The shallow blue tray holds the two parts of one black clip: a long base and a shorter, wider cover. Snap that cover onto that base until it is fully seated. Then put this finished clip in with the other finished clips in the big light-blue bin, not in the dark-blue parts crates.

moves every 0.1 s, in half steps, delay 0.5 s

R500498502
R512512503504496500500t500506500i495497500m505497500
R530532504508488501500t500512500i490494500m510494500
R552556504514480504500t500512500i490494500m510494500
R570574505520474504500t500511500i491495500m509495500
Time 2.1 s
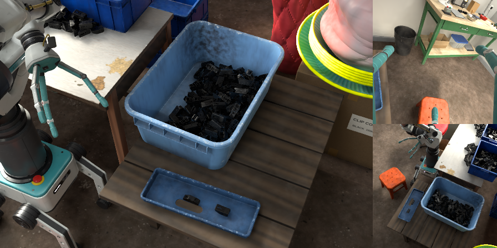C550 R423708432542547423410508456175t500404700i583548700m417548700e399627413

R580586506524470505500t500511500i490495500m510495500
R586592507524468505500t500511500i491495500m509495500e530570417
R586596507526468505500t500511500i491495500m509495500e521574412
R588596507526466505500t500511500i491494500m509494500e512578405
R588596505526466505500t500511500i491494500m509494500e504584402
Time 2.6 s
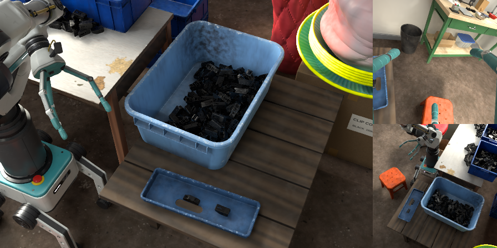C550 R430716432547553430414510450150t500419700i571541700m429541700e404632408

R590596505526466505500t500511500i490494500m510494500
R590598505526466505500t500511500i490495500m510495500
R592598503526466505500t500511500i490495500m510495500
R590596503526466503500t500501500i499499500m501499500e472598402
R588594503526466503500t500512498i484491498m516491498e466594413
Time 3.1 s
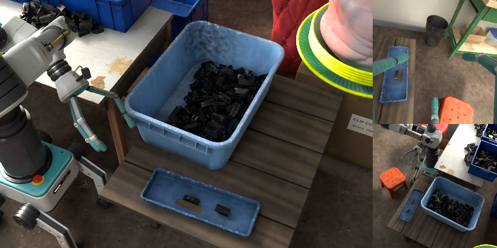C550 R449736434558565451426517434114t500438700i555532700m445532700e409647392

R582586502524470503500t500503500i498499500m502499500
R574578503520472502500t500504500i496498500m504498500
R556556501516480502500t500497501i503502501m497502501
R532532502
R514512502i501500500m499500500
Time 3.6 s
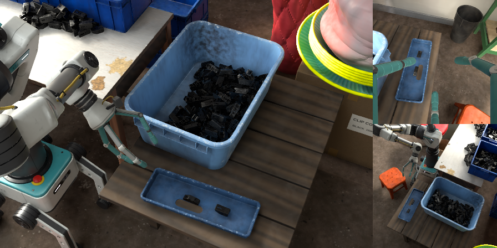C550 R468757437563574477442526423084t500452699i542524699m458524699e407665374

hold
R500500502500498500500
hold
R500498502
hold
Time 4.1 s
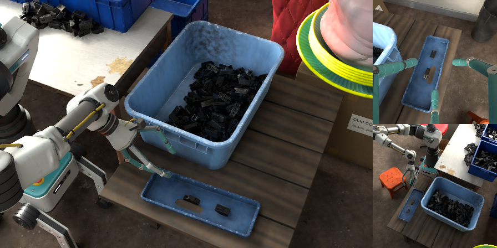C550 R478768438564577493451533419079t500454700i540523700m460523700e404676367

hold
hold
R500498504
R499496506
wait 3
R502502502500500502500
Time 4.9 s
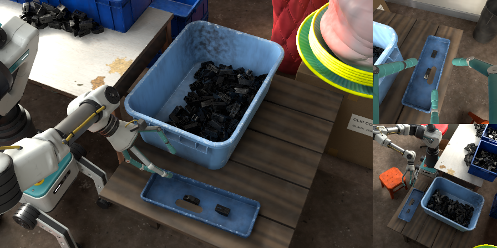C550 R478768438564577494452534419080t500454700i540523700m460523700e404676367

R522518499501498510500
R547540498500496520500
R573560495500492530500e536526519
R590574493500490536500
R600580492501490540500
R604582491501490542500
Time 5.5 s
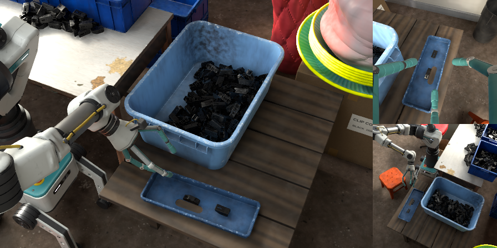C550 R479769438563578494452533419080t500454700i540523700m460523700e405676367

R604586491501490542500
R602588492501488542500
R598594492501488540500
R594596493501490538500
R583598494502492534500
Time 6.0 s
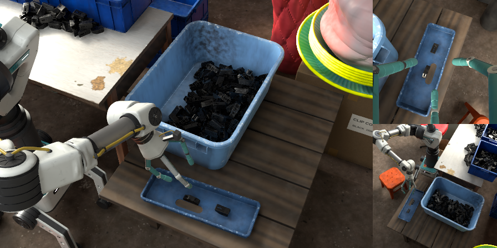C550 R495784437541591496449520416080t500454700i540523700m460523700e416684374

R571594495501492528500
R557584495501494522500
R543570497500494518500
R526544499
R512522499
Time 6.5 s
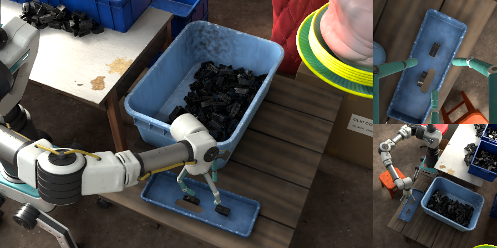C550 R513804435513599499452506413080t500454700i540523700m460523700e432704390

hold
R500500500
hold
hold
hold
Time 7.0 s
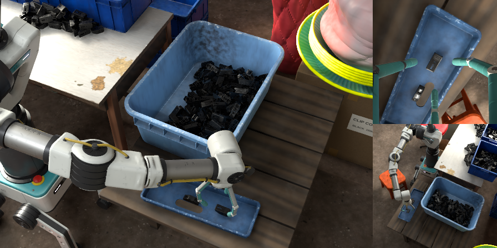C550 R520817434500600500455500411080t500454700i540523700m460523700e439718406

hold
R498496500
hold
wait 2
R502516500500500502500t500503500i497499500m503499500
R506536501t500509500i493496500m507496500
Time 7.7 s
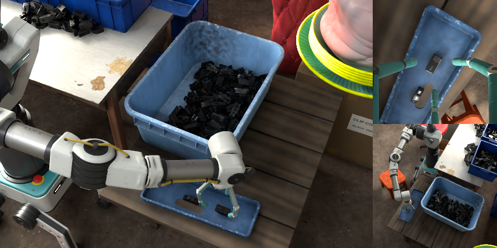C550 R521818434500600500455500411080t500454700i540523700m460523700e439718406

R506548501t500512500i489494500m511494500
R504548500t500512500i490494500m510494500
R502536500t500513500i489494500m511494500
R500526500t500513500i489494500m511494500
Rt500511500i489494500m511494500
Ri495497500m505497500
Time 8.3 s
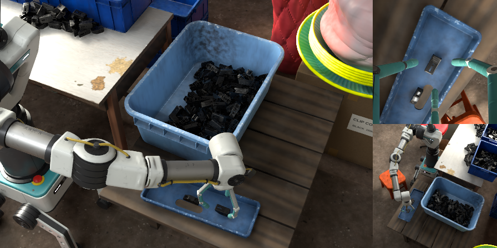C550 R521821434499600500455500411068t500460700i535520700m465520700e440722409

Rt500502499
Rt500516494i483489493m517489493
Rt500528489i468480485m532480485
Rt500532487i467477482m533477482
Rt500528489i480480488m520480488
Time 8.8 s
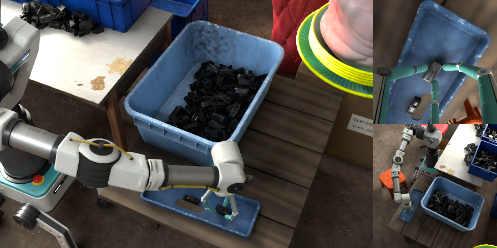C550 R522827433499600500455500411031t500478700i519512700m481512700e440725412

Rt500524491i486484492m514484492
R498488502t500520494i491487495m509487495
R498468502t500518494i493488496m507488496
R487452506i493488496m507488496
R464442516502500498500t500517495i494489497m506489497
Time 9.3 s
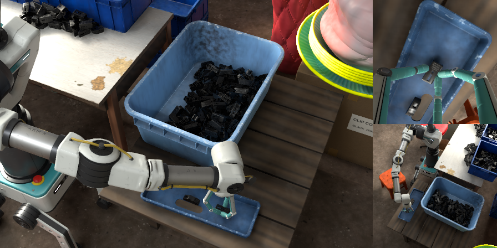C550 R522828433499600500455500411015t500480699i504510695m496510695e440726412

R436450526504498499500t500516495i495489497m505489497
R413468536506498497500e466454413
R400484542508498497500t500515496i496490497m504490497e464464419
R398494542t500514496i497490498m503490498
R408500539506498499500i497491498m503491498
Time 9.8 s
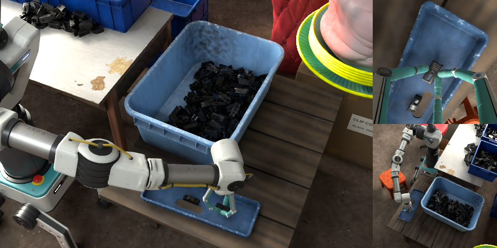C550 R521823434500600500455500411016t500480699i505511696m495511696e439721407

R423502533t500514496i498491498m502491498
R447502524504500500500t500513496i499492498m501492498
R468502512
R485500506502500500500t500512497
R496500503t500515496i496490498m504490498
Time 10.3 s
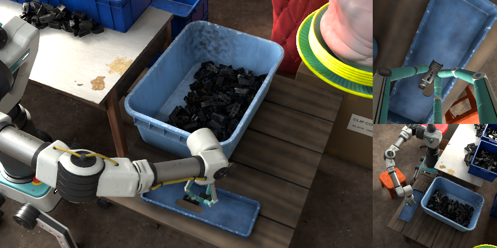C550 R504818441503600503456504410016t500480699i505511696m495511696e433712391

Rt500517495i494489497m506489497
R500498502
Rt500514496i497491498m503491498
R504500500t500513496i499492498m501492498
R508502499t500512497i501493499m499493499
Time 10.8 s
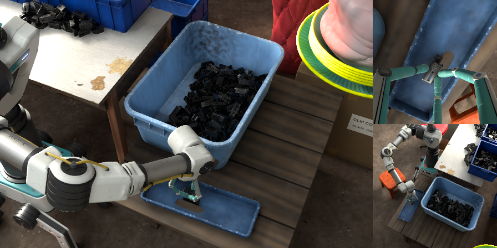C550 R496819445503600506456506410017t500479699i505511696m495511696e430711388

R508506499t500511497
R504512499t500512497i499492499m501492499
R500514500t500514496i498491498m502491498
R500518502i497491498m503491498
R500518502i498492498m502492498
R498518502t500513496
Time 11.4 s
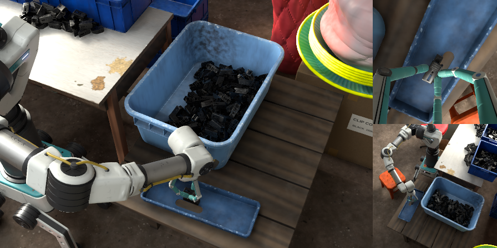C550 R496819444503600506456506410017t500479699i506511696m494511696e431712388

hold
Ri499492499m501492499
R500500502
hold
hold
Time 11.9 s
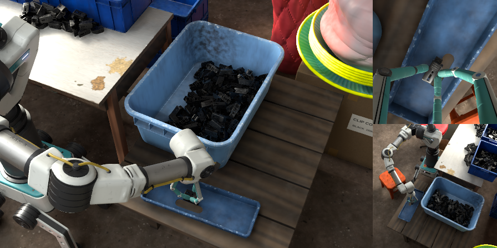C550 R497823444503600506456507410017t500479699i505510696m495510696e431715389

hold
R500502502500502500500t500516495i495490496m505490496
R500506502t500528489i481481488m520481488
R500510500t500540482i467473478m533473478
R500512500t500541482i467473478m533473478
